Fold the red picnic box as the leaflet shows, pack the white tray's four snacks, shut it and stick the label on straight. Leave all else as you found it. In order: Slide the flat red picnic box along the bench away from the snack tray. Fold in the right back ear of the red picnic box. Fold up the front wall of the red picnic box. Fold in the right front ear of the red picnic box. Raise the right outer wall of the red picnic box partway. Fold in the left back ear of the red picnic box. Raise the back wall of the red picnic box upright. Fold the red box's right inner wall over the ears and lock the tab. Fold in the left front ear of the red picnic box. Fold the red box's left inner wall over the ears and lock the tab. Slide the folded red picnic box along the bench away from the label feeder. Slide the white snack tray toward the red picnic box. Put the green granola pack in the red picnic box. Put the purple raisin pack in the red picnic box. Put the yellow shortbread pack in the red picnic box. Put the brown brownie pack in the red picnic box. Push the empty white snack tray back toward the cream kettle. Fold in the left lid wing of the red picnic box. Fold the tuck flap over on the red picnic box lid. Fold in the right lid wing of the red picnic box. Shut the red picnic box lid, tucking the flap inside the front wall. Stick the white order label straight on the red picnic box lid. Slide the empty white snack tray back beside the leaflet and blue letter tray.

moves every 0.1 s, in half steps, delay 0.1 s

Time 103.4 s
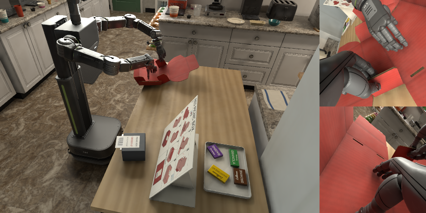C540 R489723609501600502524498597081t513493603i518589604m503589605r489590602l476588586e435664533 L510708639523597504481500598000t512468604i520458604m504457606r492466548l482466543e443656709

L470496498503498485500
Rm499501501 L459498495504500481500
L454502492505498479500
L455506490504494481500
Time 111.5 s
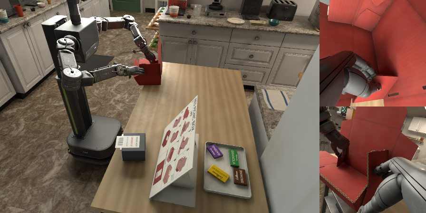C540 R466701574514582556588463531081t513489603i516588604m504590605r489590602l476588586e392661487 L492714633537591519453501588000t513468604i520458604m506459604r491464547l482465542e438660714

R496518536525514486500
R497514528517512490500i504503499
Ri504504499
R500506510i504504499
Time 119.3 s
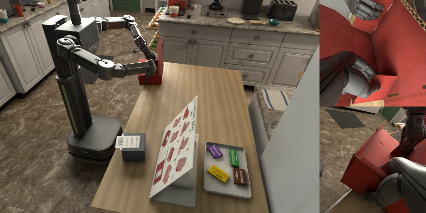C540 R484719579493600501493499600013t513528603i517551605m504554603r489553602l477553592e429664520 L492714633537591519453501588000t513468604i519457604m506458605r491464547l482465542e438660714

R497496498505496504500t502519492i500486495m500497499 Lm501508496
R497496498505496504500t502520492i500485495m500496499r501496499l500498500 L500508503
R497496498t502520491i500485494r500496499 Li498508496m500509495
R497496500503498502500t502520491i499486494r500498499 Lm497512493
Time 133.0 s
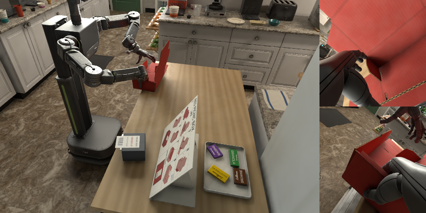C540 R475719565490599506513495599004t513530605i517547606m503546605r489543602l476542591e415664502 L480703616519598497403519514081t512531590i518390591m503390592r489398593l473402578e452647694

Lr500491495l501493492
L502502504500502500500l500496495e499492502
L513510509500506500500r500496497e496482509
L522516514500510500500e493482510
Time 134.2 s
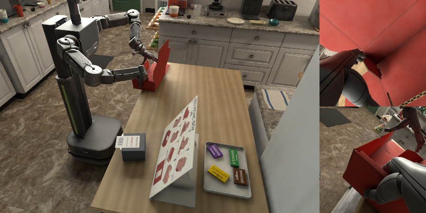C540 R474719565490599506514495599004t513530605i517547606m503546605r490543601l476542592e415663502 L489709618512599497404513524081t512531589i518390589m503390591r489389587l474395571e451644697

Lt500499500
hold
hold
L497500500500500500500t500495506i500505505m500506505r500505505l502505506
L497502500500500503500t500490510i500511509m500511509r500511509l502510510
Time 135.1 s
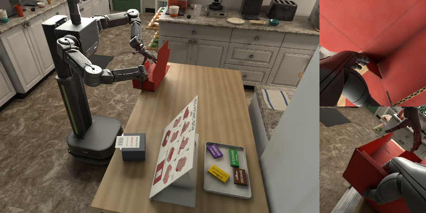C540 R474719565490599506514495599004t513530605i520547606m503546605r490543601l477542592e415663503 L489709619509600498403510524081t512527594i517404600m503400599r490404599l476405580e451644697

L494510501t500493503i500500499m500502500r500501501l500503502
L493508503502500504500t500494504i500502502
L492510504i500502502
L492510504t500497501i500502501m500505503r500502501l500501501
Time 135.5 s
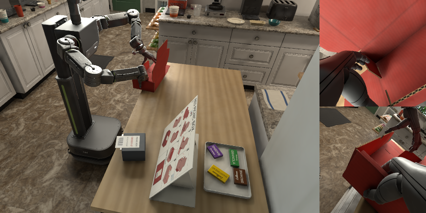C540 R474719565490599506514495599004t513530605i520547606m503546605r490543601l477542592e415663503 L488709619508600498403509524081t513521597i517403599m503398597r490404599l476408582e451644697

L490510503t500496502i500503502m500506504r500502501l500501501
L490510503t500495503i500503502m500507504
Lt500494503i500504502
Ri497485493r501498499 L493510503t500493503i500505502m500509504
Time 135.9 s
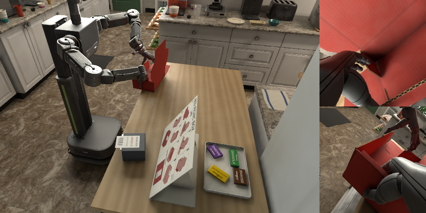C540 R474719565490599506514495599004t513530605i520547606m503546605r490543601l477542592e415663503 L487710619509600498403509524081t513515600i517407601m503400599r490406600l476408583e451644697

Lt500492502i500505502m500508504
Lt500492502i500505502m500507504r500503501l500501501
Lt500499500i500501501m501504503r500505502l500504503
R500500500500500500500 L500500500500500500500t500503499r500505501l500505503
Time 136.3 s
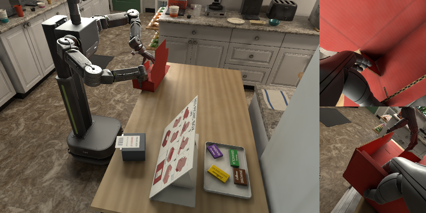C540 R474719565490599506514495599004t513530605i518547606m503546605r490543601l477542592e415663503 L487710619508600498403509524081t512509602i517412604m503408602r490408601l476409584e451644697

Lt500499501i500503502m500504503r500507501l501506504
Li500502501m500500501r500496498l500501501
Li500503501m500502502r500503500
Lt501495502i500503501m500504501r500505500l500503502
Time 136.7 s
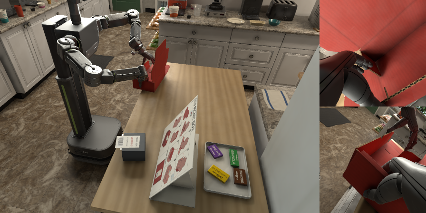C540 R475719565490599507514495599004t513530605i518547606m503546605r490543601l477542592e415663502 L487710619509600498403509524081t512510602i517414605m503411604r490411601l476414587e451644697

L497500500t501497501i500502501m500503501r500506501l500503502
L497494500t501505499i500492497m500494497r500493497l500495497
Rr500499499 L497486500t501517492i500480489m500482490r500483493l499485489
L497482500t499522487i500479487m500479488r500475487l498480483
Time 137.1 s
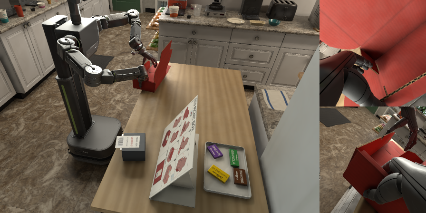C540 R475719565490599507514495599004t513530605i518547606m503546605r490543601l477542592e415663502 L487709619508600498403509524081t513515601i517407602m503406601r490408599l476410584e450644697

L500482500t499516489i500483488r500481489
L508488499500502497500t500508492m500491494r500490493
L515494496498504496500m500496497l500497496
L521498495499506494500r500499499
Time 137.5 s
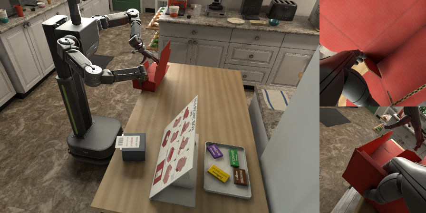C540 R475719565490599506514495599004t513530605i518547606m503546605r490544601l477542592e415663502 L488707619509600498404509525081t512531590i517391591m503390592r490390588l474396571e450643698

L521500495499506494500l500499499
L522500494499506494500
L518502496498504496500
L512510497
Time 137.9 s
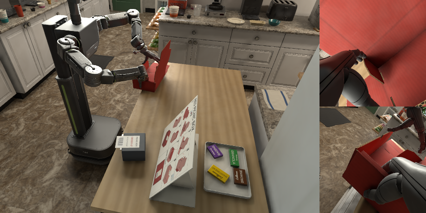C540 R475719565490599506514495599004t513530605i518547606m503546605r490544601l477542592e415663502 L492708618512599497405512528081t513532589i517390590m503389591r490389588l474395570e450644697

Rm501497499r500499500 L504516498
L497518500
L493518503500500497500
L492518504
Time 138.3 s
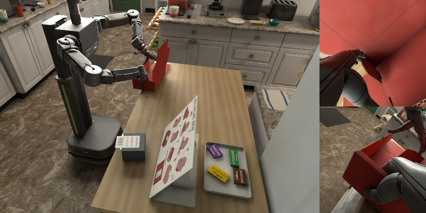C540 R474719565490599506514495599004t513530605i518547606m504546605r490544601l477542592e415663502 L492709618511599497405512528081t513532588i517390590m503389591r490389588l474395570e451645697

L492518504500500497500
L493520503500500500500
L496522502t500499501m500502502
Lt500499501m500503502e502506497
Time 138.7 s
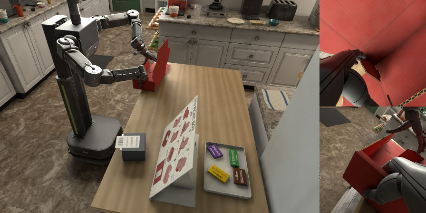C540 R474719565490599506514495599004t513530605i518548606m504546605r490544601l477542592e415663503 L491710618511599497405512529081t513532589i517390590m503386589r490389588l474395570e451645697

L498520503500500500500m500505503
hold
Lm501507504
hold
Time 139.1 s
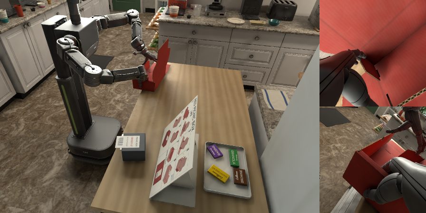C540 R474719565490599507514495599004t513530605i518548606m504546605r490544601l477542592e415663503 L491710618510599497405511529081t512531589i517390590m503385588r490389588l474395570e451644697

Lm501508505
Lm501508505
Lt500498502i500503502m500509506r500501501l500501502
Lt500495505i500506505m500509507r500505504l501504505
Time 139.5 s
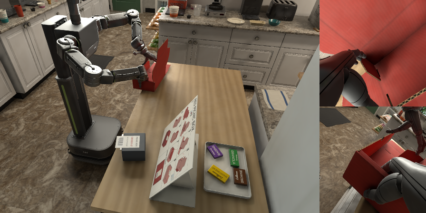C540 R474719565490599507514495599004t513530605i518548606m504546605r490544601l477542592e415663503 L491710618510599497405511529081t512531589i517390590m503387589r490389588l474395570e451644697

L499518504i500506505m500508506
L499516504t501500500i500506504m500507505r500505504l502504504
Li500504503m500508505r500505504l501504504
L499514504
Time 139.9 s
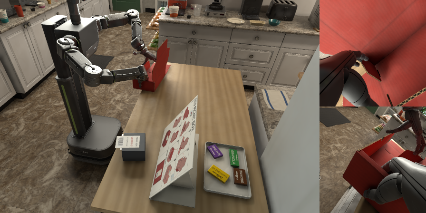C540 R474719565490599507514495599004t513530605i518548606m504546605r490544601l477542592e415663503 L491710618510599497405511529081t513531589i517397596m503388591r490395593l476400575e451644697

L498514506
Lm500508505
hold
L498514503m500508505
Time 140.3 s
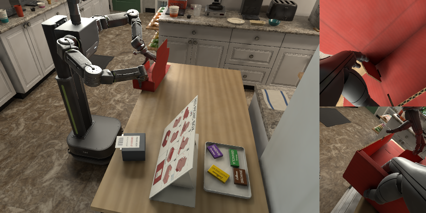C540 R474719565490599507514495599004t513530605i518548606m504546605r490544601l477542592e415663503 L491710618510599497405511529081t514531589i517399597m503389593r490398595l476402577e451644697

Lm500509505
hold
L498514503t499499501i500503501m500505502r500502501l500501501
Lt499495504i500506503m500505502r500505503l500504503
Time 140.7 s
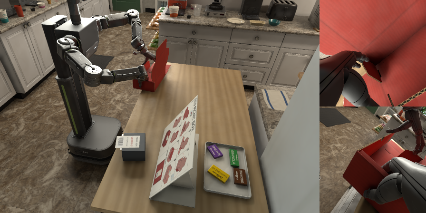C540 R474719565490599507514495599004t513530605i518548606m504546605r490544602l477542592e415663503 L491710618511599497405511529081t514531589i517399597m503390594r490398595l476402577e451644697

R499498502500500500500t499527487i498481491m500496498 Lr500504503
R499498502500504500500t502535480i498476488m500493497r500498499l501499500
R500498500500508500500t502536479m500493496
R502498501500512500500i499475487m500492496r500497499l501498499
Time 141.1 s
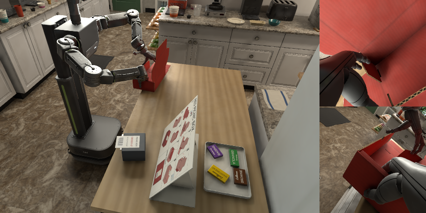C540 R474719565490599507515495599003t513531605i517548606m504546605r490544602l477542592e415663502 L491710618510599497405511529081t514529591i517405600m503391593r490402598l476406580e451644697

R502500501500512500500
R502500501500514500500
R503500500500514500500
R503498500500514500500
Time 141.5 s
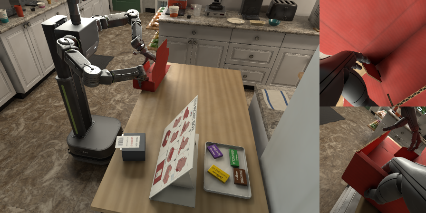C540 R475719565491599507522495597003t512531605i517546606m503546605r489545602l476543592e414663501 L491710618510599497405511529081t514529591i517405600m503391593r490402598l476406580e451644697

R503498500500512500500
Ri499477488r501495498
hold
hold
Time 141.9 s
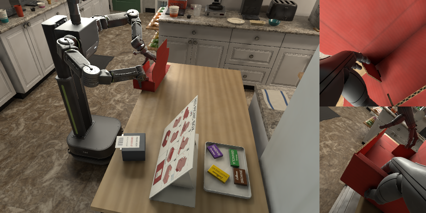C540 R475719565491599508527495596003t512530605i517546606m503546605r489545602l476544592e413663501 L491710618510599497405511529081t514529591i517405600m503391593r490402598l476406580e451644697

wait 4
R501500498
R501502498494502501500
R501506498490502503500i499478489l503495498
R501510498486502505500
R501512496485500504500 Lt499495504i500501501m500506503r500502501l500501501
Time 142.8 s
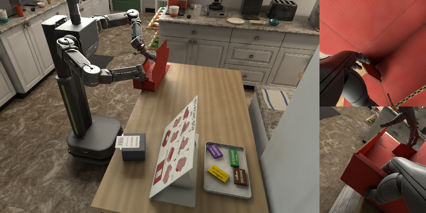C540 R475719565491599505527498596003t512530605i517546606m503546605r489545602l477544592e414662501 L491710618510599497405511529081t514529591i517405600m503391593r490402598l476406580e451644697

R501516496485500504500
R499518494485500504500
R499520494485500507500 Lt499496503i500502501m500506504r500502501l500502502
R499522494486500505500 Lt499496502i500503501m500507504r500502501
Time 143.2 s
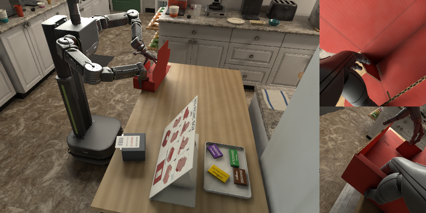C540 R475719565489599496527507596003t512530605i517546606m503546605r489545602l477543592e416660503 L491710619512599497405512529081t513524595i517406601m503392594r490404599l476407582e451645697

R499522494489500505500t506538478i499479489m501490495l501498499 Lt499496502i501503501m501508504r500503502l500503502
R499522492 Lt500496502i501503502m501508505l501503502
Lm500508504r500502501
Lt500497501i500503501m500508504r500502501
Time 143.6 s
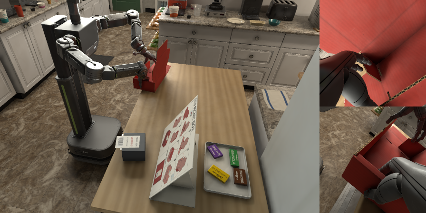C540 R475719565488599492526512596003t513530605i517546606m503546605r489545602l477543592e418659504 L491710619513599496405513529081t513520598i518409603m503394596r490407601l476410584e451645697

Lt500497501i500503501m500509505r500503501l500502502
Lt500499501i500501501
Lt500501499
Rt504535482i499481491m501492496r501496498 Lt500502499r499502500
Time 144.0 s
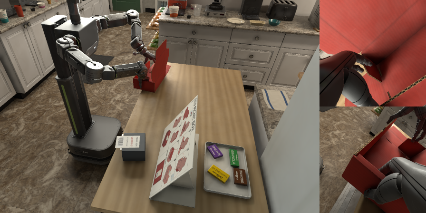C540 R475719565488599491526512596003t513530605i517546605m503546605r489545602l477543592e418659504 L491710619513599496405514529081t513518599i518411604m503396597r490410602l477413586e450645697

R497526490t502517494i500491497m500496499r500498499l500499500
R495532489502502501500t500499500i500501500m499500500r500501500l500501500
R495538486m499501500 Lt499501500
R495534486t500498500i499501500m500501500r500501500l499502500
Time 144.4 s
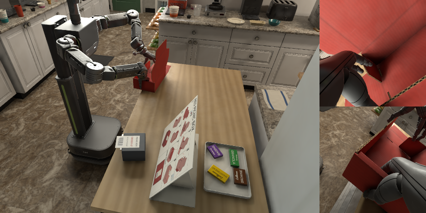C540 R475722564487599492527511596006t513529605i518548606m503547605r489546602l477544592e418660504 L491710619513599496405514529081t513520598i518411604m503396597r489412602l477414587e450645697

R496524492506502499500t500498499i500501499m501501499r500501500l499502500 Li500499500
R497526498514502498500t500496500i500503500m500503500r500503500l500504500e487518493
R497526500520502497500t500491499i500510499m500510500r500508500l501514500
R499528502522502496500t500486499i500517499m500515500r500513500l501514500
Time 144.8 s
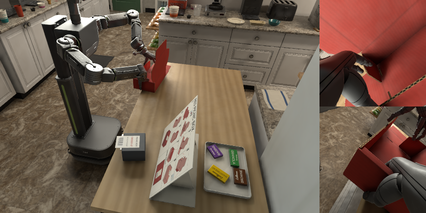C540 R475723565490599496527507596010t513526605i517548605m503548604r489549602l475548592e416662504 L491710619513599496405514529081t513521598i518412604m503396598r489412602l477414587e450645697

R499528504524504498500t500489500i500519500m500516501r500511500
R499530504527504497500t500496500i500514499m500516501r500509500l501507500
R498532506528504498500t500501500i500505500m500512501
R498534506527504500500i500500501m500509501r500501500
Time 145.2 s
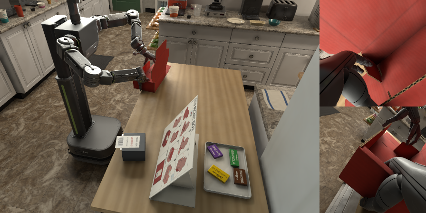C540 R476723567496599509528492596041t513515604i517568604m503568604r489563602l476562592e414666502 L491710619513599496405514529081t513521598i518412605m503395597r489412602l477414587e451645697

R498534503523504502500t500502500i500495501m500498501
Rt500502500i500495501 Lt500501500i500488493m500504501r500487493l500488491
Rt500502500i500495500 Li500488493
Rt499501500m500495500 Li500490493
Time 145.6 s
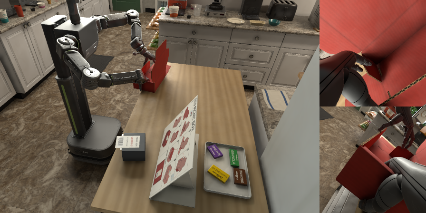C540 R477723568499599515528486595042t513511604i517563605m503567605r489562602l476563592e412668501 L491710619513599496405513529081t512521597i518405602m503395597r489402597l477405580e451645697

R494526495506502509500t499502500i500499500m500497500r500499500 Li500495496
R491514491502502511500t500515498i500495499m500497499r500497500l501498500
R491502489496500512500t501528493i500488497m500495498
R492490487493500513500t503535489i500484496m500493498 Li500505503m500509505r500510506l500507506
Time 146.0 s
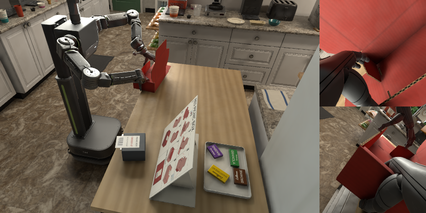C540 R477723567497599513528488595035t513513604i517559605m503563605r489560602l476562592e412668501 L491710619513599496405513529081t513522597i518400598m503395596r489399595l476402578e451645697

R494478488492500511500t502529491i500491498m500496499 Lt500499500i500511506r500513507l500512509
R493470493493500510500t499497501i500511503m500502502r500503500l501503499e510468500
R495472496494500505500t498486503i500515503e506476499 Li500495497m501505502r500492495l500494495
Rt498483503i500513502r500502500e503486500 Li500502501m501509504r500502501l500501501
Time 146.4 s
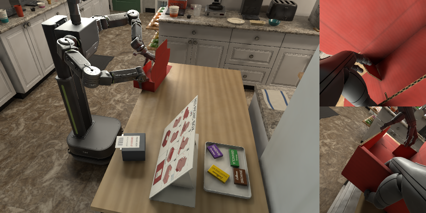C540 R476720565492599507528495596019t513526603i518555604m503560605r489561602l477563592e413664501 L491710618513599496405513529081t513521597i518409603m502394597r489410601l476412586e450645697

R497492500499500502500t500493501i500504500m500501500 Li500496498m501505502r500491495l500494495
R497498500t500499500 Lt500501499i500494496r501493496l500495496
Rt500502500i500498500 Lm500507502l500494496
Rt500502500 Lm500508503r500497498
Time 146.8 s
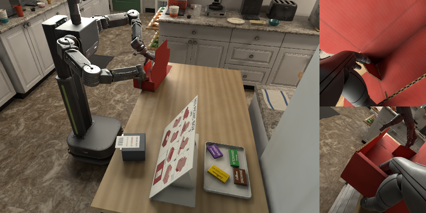C540 R475719565491599506528497596034t512516604i518563605m503562605r489562602l477564591e414662501 L491711618513599496405513529081t513521597i518402599m503393596r489400596l476405581e450645698

Lm500509504l500498498
L493506503m500510504l500498498
R496500499500494500500 L480506503500494503500m501512504
R494500498500488500500 L469506505500488503500
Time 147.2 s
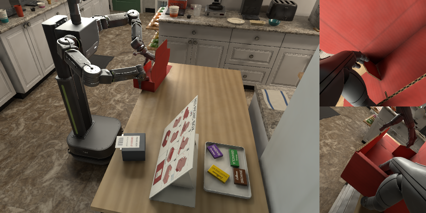C540 R475719565491599506528497596032t512517604i518561605m503562605r489562602l477564591e414662501 L491711618513599496405513529081t513522597i518399597m503394596r489399595l476402578e450645698

R494500498500484500500 L462506505500484503500m501513505
R491498499500484500500 L460502503500484503500m500506502
R491498499500484500500 L459500502499484502500m499496499
R491498499500484500500 L459498502499484502500m499493498e505498489
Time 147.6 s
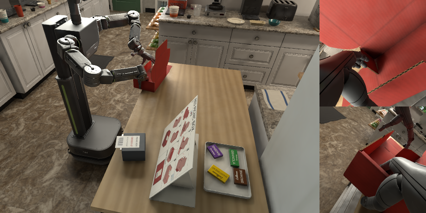C540 R475719565490599506520496598032t512517604i518561605m503562605r489562602l477564591e414663501 L486711619512599498403512521081t513522597i518399597m504406600r489399595l476402578e451646697

R492500497500484500500 L459498502500484500500e509488481
R492500497500484500500 L463498503500484500500m500497499e510478480
Le507482483
L487500501
